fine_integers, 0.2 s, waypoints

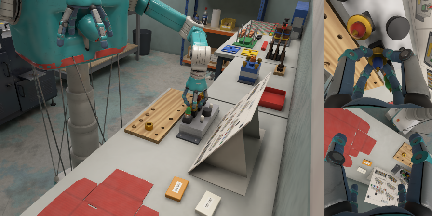R 417 -199 1242, 0 0 -100, 0 100 0, 126, tips 0 -73 123, 72 0 123, 0 72 123, -72 0 123. L 476 244 904, 0 0 -100, 81 59 0, 27, tips 0 20 123, 21 0 123, 0 -20 123, -20 0 123. Base. Camera 1009 -571 1434, -57 65 -50, 73 68 6
41654,-19901,124160,0,-31395,-4,12610,0,-7255,12322,7237,0,12328,0,7236,12328,-7237,0,12328,47553,24434,90352,14178,28017,-31,2747,0,2040,12333,2130,0,12306,0,-2047,12288,-1974,0,12268,0,0,0

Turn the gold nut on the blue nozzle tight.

41675,-19894,124162,1,-31403,-7,12610,0,-7253,12323,7235,0,12329,0,7235,12329,-7235,0,12329,47590,24452,90411,21023,23292,75,1300,0,760,11724,444,0,11587,0,-418,11480,-444,0,11491,72,4,-6
